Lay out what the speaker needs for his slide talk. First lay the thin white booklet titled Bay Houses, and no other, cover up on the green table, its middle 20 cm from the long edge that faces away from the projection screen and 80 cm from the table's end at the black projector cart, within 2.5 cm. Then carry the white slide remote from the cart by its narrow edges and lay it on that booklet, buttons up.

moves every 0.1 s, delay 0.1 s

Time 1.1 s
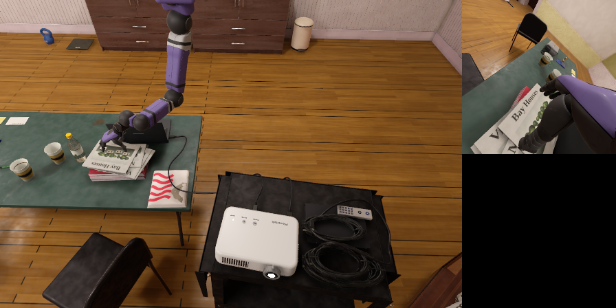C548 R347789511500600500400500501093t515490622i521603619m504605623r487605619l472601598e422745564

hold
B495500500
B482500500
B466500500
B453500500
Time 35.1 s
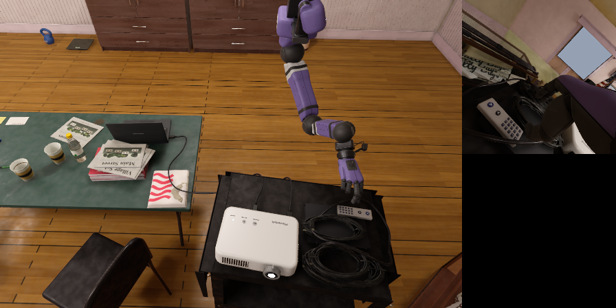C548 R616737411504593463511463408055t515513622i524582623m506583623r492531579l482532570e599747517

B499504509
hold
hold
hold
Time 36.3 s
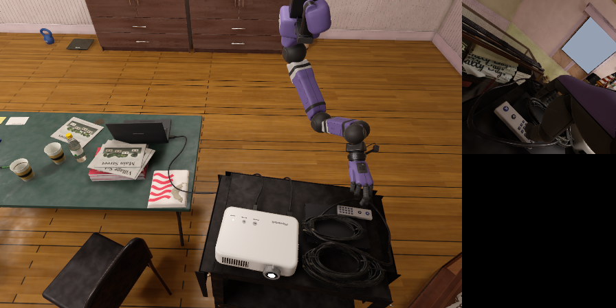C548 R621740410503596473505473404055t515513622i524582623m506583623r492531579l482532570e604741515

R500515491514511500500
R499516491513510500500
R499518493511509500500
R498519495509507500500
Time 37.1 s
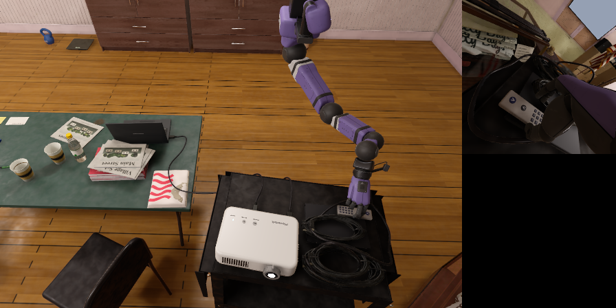C548 R621755406500600500483500401055t515513622i524582623m506583623r492531579l482532570e609721507

R500504500
hold
hold
R500500500
hold
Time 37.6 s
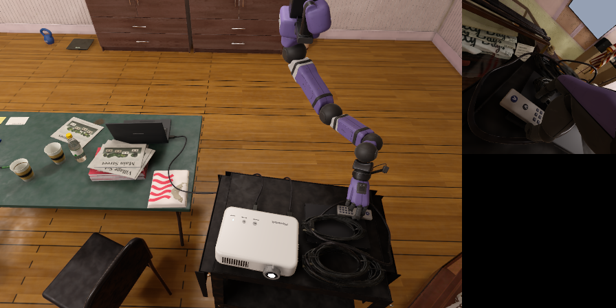C548 R621757406500600500484500401055t515513622i524582623m506583623r492531579l482532570e608722507

R500502500
R500503499
R499504499
R499504500
R500505500
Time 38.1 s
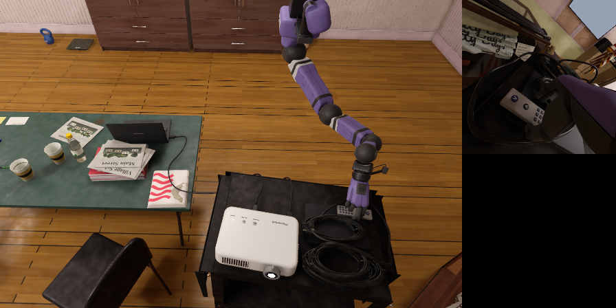C548 R621758406500600500484500401055t515513622i524582623m506583623r492531579l482532570e608722507

R501506500
R500506500
R499506500m500501501
R499505500
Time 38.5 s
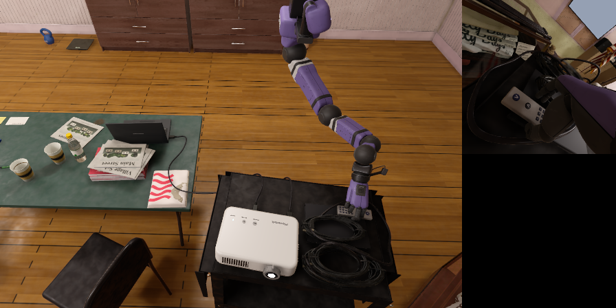C548 R621760406500600500484500401055t515513622i524582623m506582622r492531579l482532570e608724508

R500505500
R500504500m500501500
R500500500
Rm500502500
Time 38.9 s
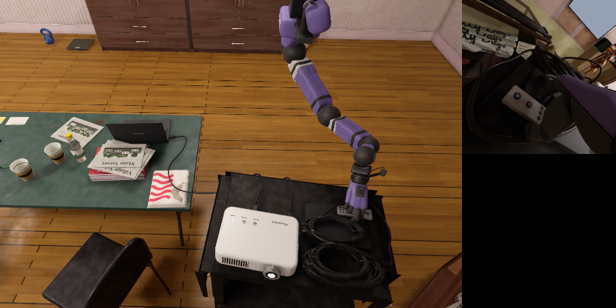C548 R621761406500600499484499401054t515513622i524582623m506581623r492531579l482532570e608725508

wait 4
Rt500501500i500499500m500499500
Rt500509500i500491500m500490500
Rt500511500i500489500m500488500
Rt500510500i500489500m500488500
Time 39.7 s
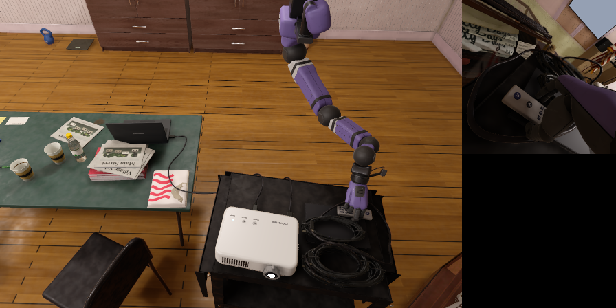C548 R621761406500600500484500401051t515514622i524580623m506581623r492531579l482532570e608725508

Rt500506500m500495500
Rt500499499i500497499m500498499r500500499
Rt501506498i499494499m500495498r500499496l501500497
Rt501514496i499491498m499492497l502499496
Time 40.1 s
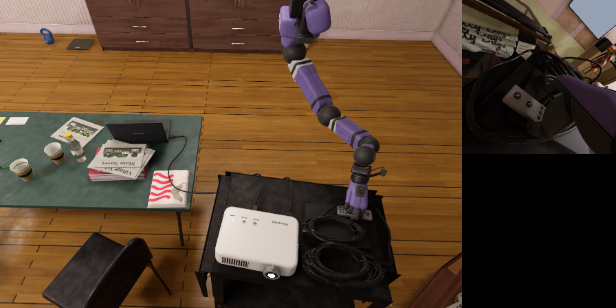C548 R621761406500600500484500401040t515518622i524572623m507573623r492531578l482532570e608725508

Ri499492499r500499496
Rt501518496i499490499m499490498r500499496l502499496
Rr500499496l501499496
Ri499489498r500499496
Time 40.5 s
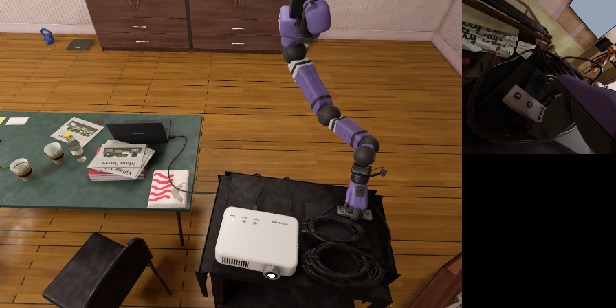C548 R621761406500600500484500401037t515519622i524571623m506571622r492530574l483531566e608725508

Ri499490498r500499496l501499496
Rm500491497r500499496
hold
R501499500r500499496l500501498
R503495500
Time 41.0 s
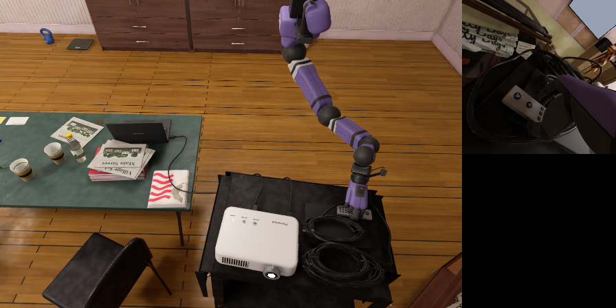C548 R621761406500600500484500401037t515518622i523570623m506570623r492528569l484530560e608725508

R505490499r500500496
R505483499499500501500r500500497l500501498
R504477499497500501500
R504470500495500501500
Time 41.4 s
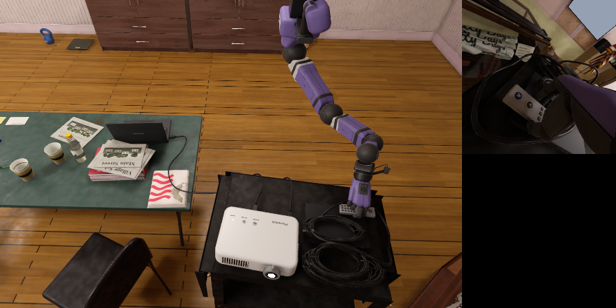C548 R623756406500600499484499401037t514518622i523570623m506571623r492528566l483531557e609722507

R503465501492500502500r500501498
R503463501489500502500
R501464502488500503500
R500469502488500503500
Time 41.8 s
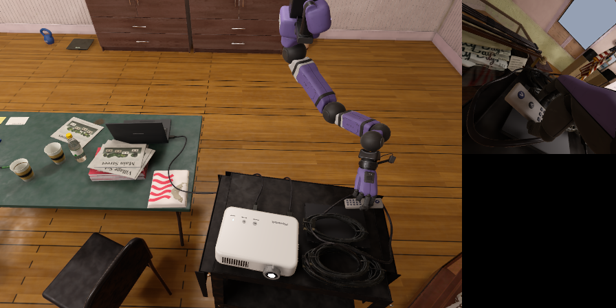C548 R624740406497599483484483403037t514518622i524570623m506571623r492529564l483531556e613721509

R501475502489500502500
R500483501492500502500
R500488500495500502500
R500494500
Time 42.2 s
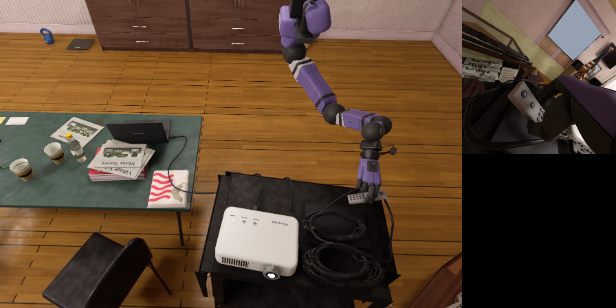C548 R624731406495595470485470406037t515518622i524570623m506570623r492529564l483531556e614724511

R500499500499500500500
R500500500
R500500500
hold
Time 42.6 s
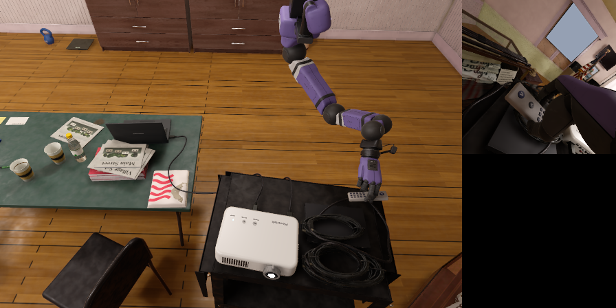C548 R624731406495595470485469406037t515518622i523570623m506570623r492529564l483531556e614725511

B500499498
B501498494
B501496488
R499500499 B500494481
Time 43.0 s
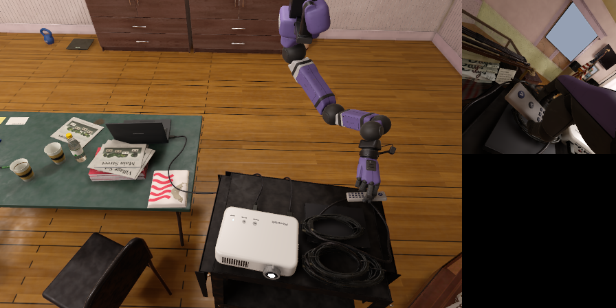C548 R621731405495595470484469406037t515518622i524570623m506570623r492529564l483531556e613725511

B500491475
B501489470
R500500500 B502486464
B502484459
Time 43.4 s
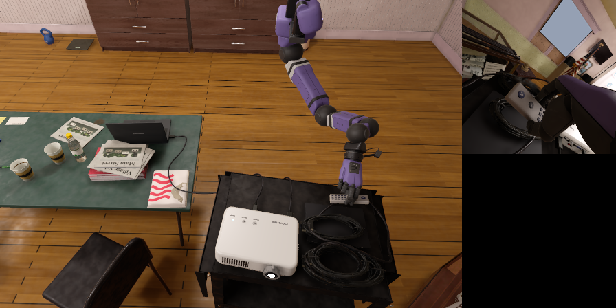C548 R599731402492595470475469408037t515518622i524570623m506570623r492529564l483531556e600725507

B503482454
B504479449
B506476443
B508473439
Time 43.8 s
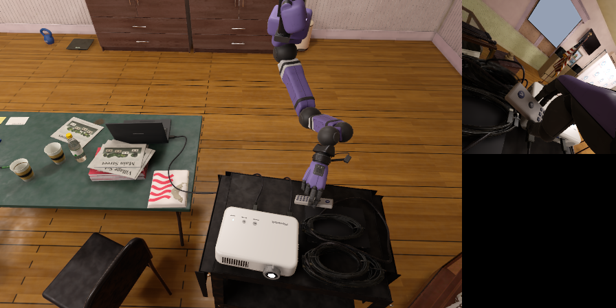C548 R568731399488595472464469412037t515518622i524570623m506570623r492529564l483531556e585725504

B509471435
B511469431
B515467427
B518465424
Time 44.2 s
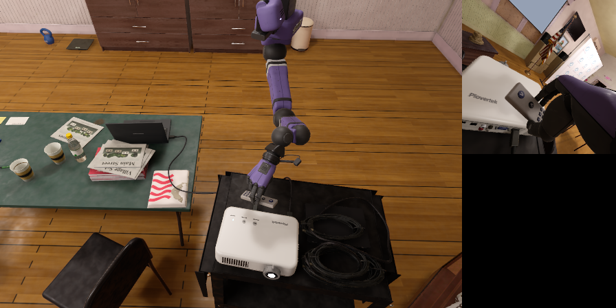C548 R517731402483595475447469421037t515518622i523570623m506570623r492529564l483531556e556725502

B520463422
B524463419
B528463417
B531463415
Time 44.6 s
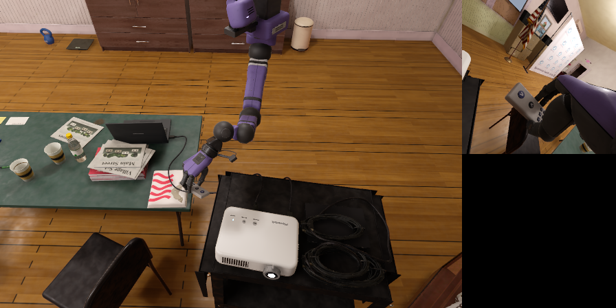C548 R447731417477595480428469438037t515518622i524570623m506570623r492529564l483531556e508725504

B534464414
B537465413
B539467413
B542470413
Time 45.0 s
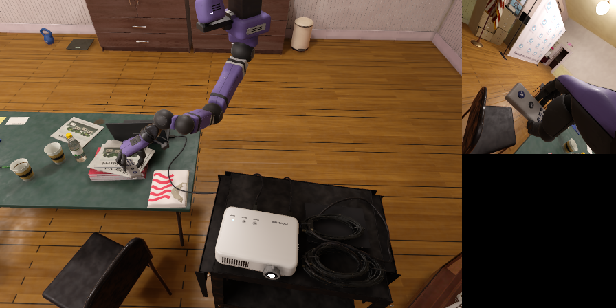C548 R392731439473595486416469456037t515518622i523570623m506570623r492529564l483531556e476725509

B543474413
B544477413
B544480415
B544483417
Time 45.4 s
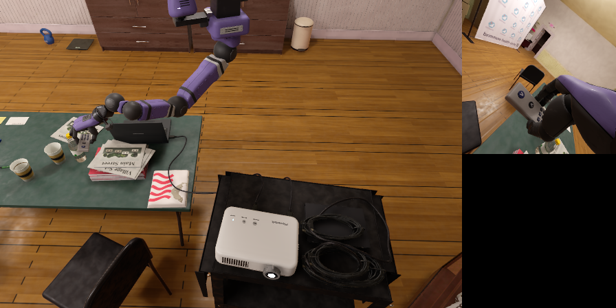C548 R330731479470595494407469481037t515518622i523570623m506570623r492529564l483531556e425725525

B543487419
B542490421
B540493424
B537496427
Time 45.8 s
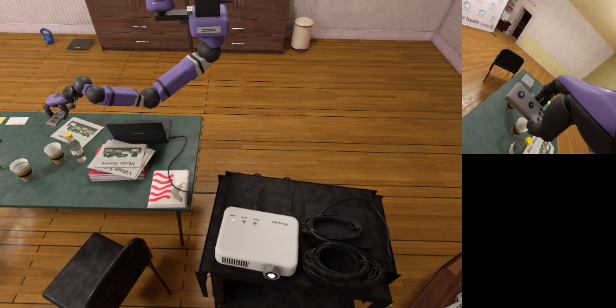C548 R289731519469595501405469504037t515518622i523570623m506570623r492529564l483531556e393725541

B534498430
B531499434
B529501439
B526503443
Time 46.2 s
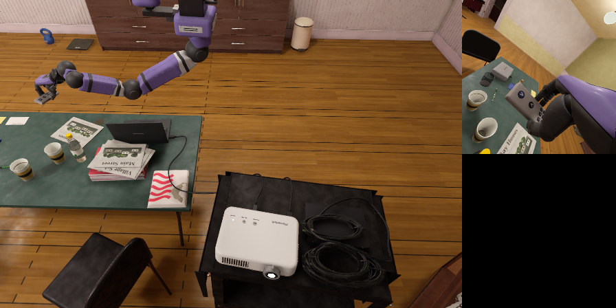C548 R267731551470595507407469521037t515518622i523570623m506570623r492529564l483531556e376725553

B523503448
B519503453
B516504458
Rm500493498r499500498 B514504463
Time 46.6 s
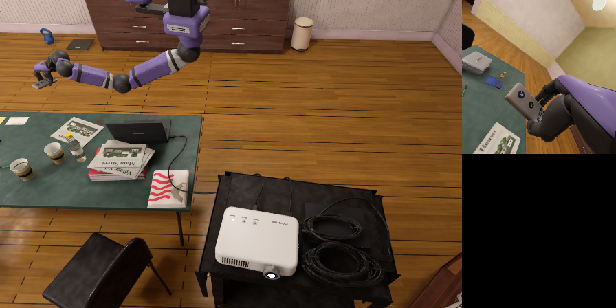C548 R253731582472595511412469536037t515518622i523570623m506570623r492529564l483531556e358725568

B512503469
B509503475
B506502481
B504501487
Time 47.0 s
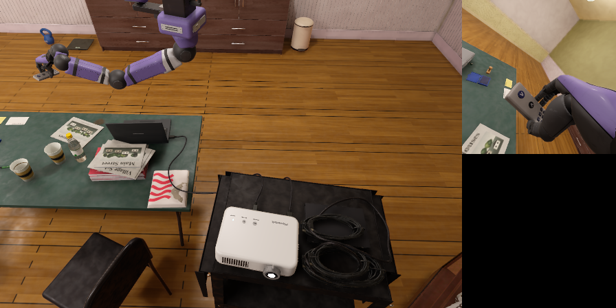C548 R249731596472595513415469542037t515518622i524570623m506570623r492529564l483531556e353725574

B503501492
hold
hold
hold
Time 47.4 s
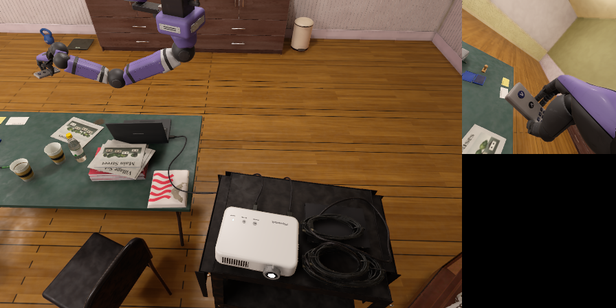C548 R248731600473595514415469544037t515518622i524570623m506570623r492529564l483531556e351725576

hold
hold
R500501500
R500506500e500506500
R500512500e500513500
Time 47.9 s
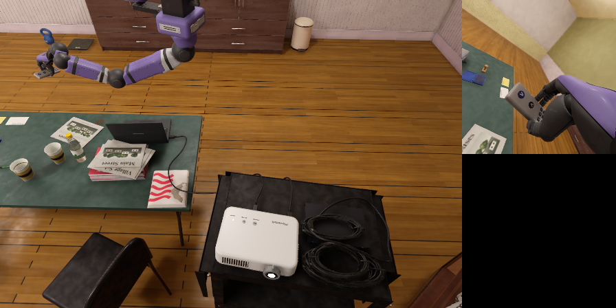C548 R248732600473595514415469544037t515518622i524570623m506570623r492529564l483531556e351725576

R500519500e500519500
R500524500e501523500
R500526500e501525500
R500524500e501524500
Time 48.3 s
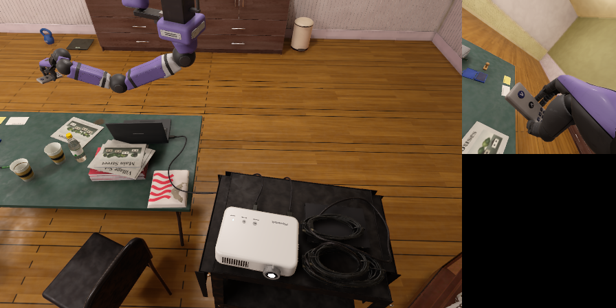C548 R248741600473595514415469544037t515518622i524570623m506570623r492529564l483531556e352733576

R500522500e500522500
R500521500e500521500
R500520500e500521500
R500520500e500520500
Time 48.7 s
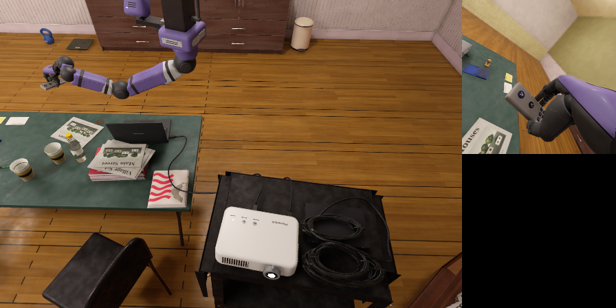C548 R248751600473595514415469544037t515518622i524570623m506570623r492529564l483531556e352745576

R500519500e500519500
R500518500e500519500
R500519500e499519500
R500521500e500521500
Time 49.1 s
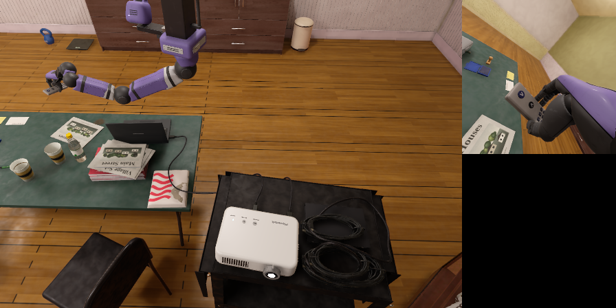C548 R248759600473595514415469544037t515518622i524570623m506570623r492529564l483531556e352751576

R500520500e500520500
R500514500e498516500
R499507500e498509500
hold
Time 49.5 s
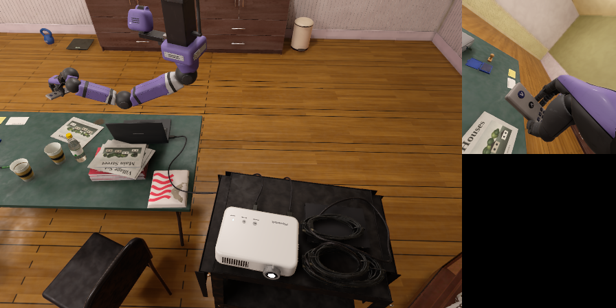C548 R248766600473595514415469544037t515518622i524570623m506570623r492529564l483531556e352759576

R500499500
hold
hold
R500501500
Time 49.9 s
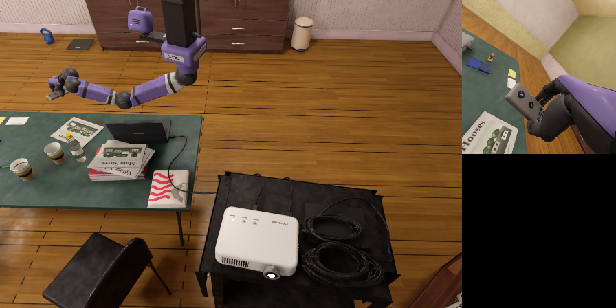C548 R248766600473595514415469544037t515518622i524570623m506570623r492529564l483531556e351760576

R500505500500499499500
R500510501
R500519502499498498500
R501527502498496496500
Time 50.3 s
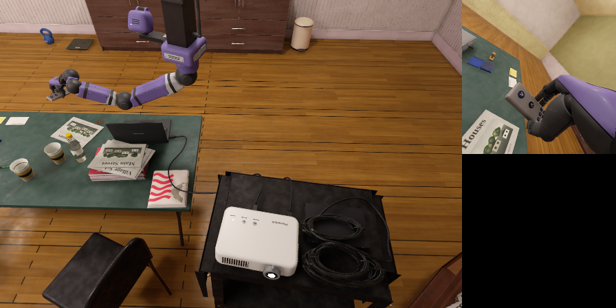C548 R248770600474596513414471542037t515518622i524570623m506570623r492529564l483531556e352762577

R501537503498495495500
R500544504498494494500
R501550504497493493500
R501551504497493493500
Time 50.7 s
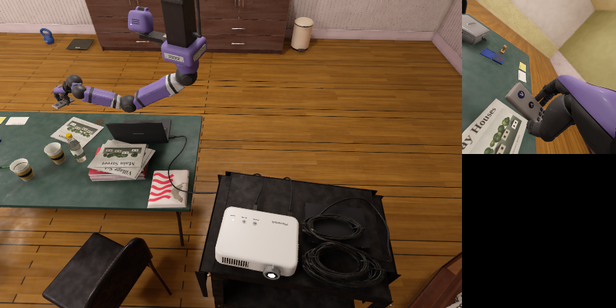C548 R249788601482598508409480535037t515518622i524570623m506570623r492529564l483531556e356771582

R501552504497493493500
R501553503497493493500
R501553504497493493500
R501552503497493494500
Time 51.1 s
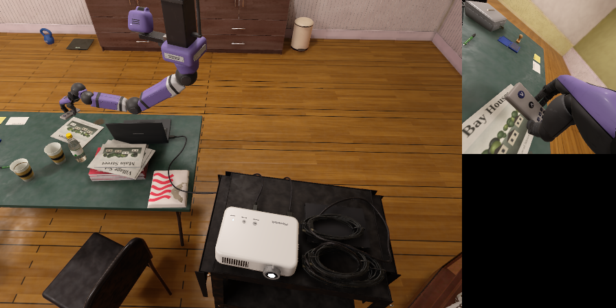C548 R250811602493600503404492526037t515518622i524570623m506570623r492529564l483531556e360779589

R500549503498494495500
R500547502498496496500
R500542501498497497500
R500537501
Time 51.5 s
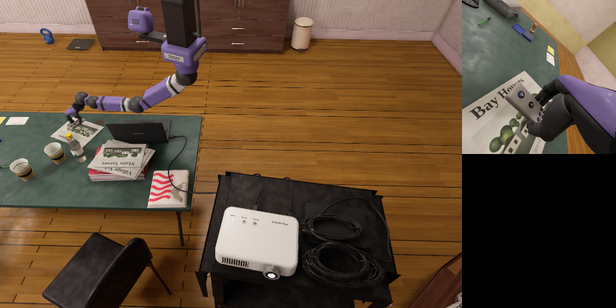C548 R250829603499600501402499521037t515518622i524570623m506570623r492529564l483531556e361781593

R500530501499499500500
R500523500
R500515501
R500510500
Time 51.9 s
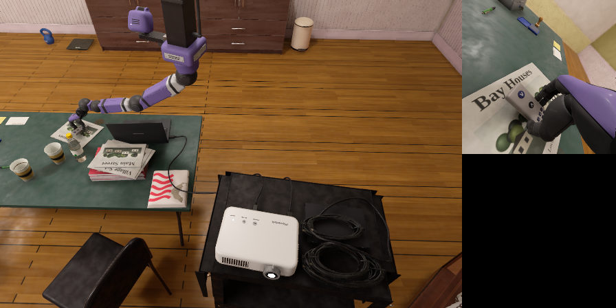C548 R250841604500600500402500519037t515518622i524570623m506570623r492529564l483531556e361780595

hold
hold
hold
hold
R500501500
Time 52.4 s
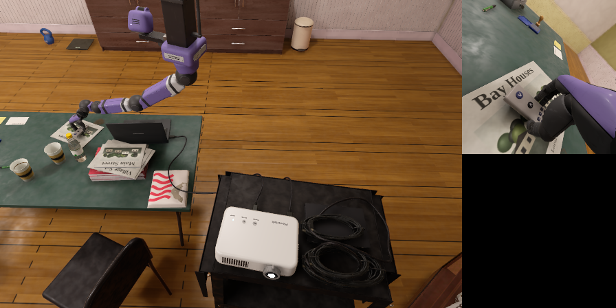C548 R250843603500600500402500519037t515518622i524570623m506570623r492529564l483531556e360780595

R500503500
R500504500
R500505500
R500505500
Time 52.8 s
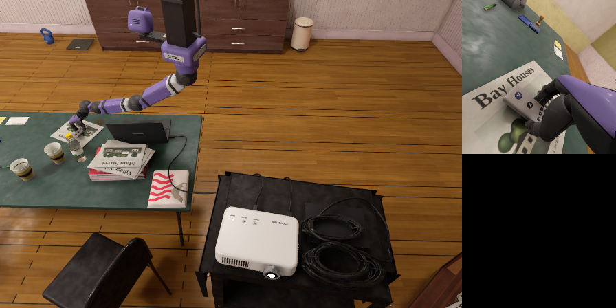C548 R250844603500600500402500519037t515518622i524570623m506570623r492529564l483531556e360779595

R500505500
R500505501
R500505501
R501500500
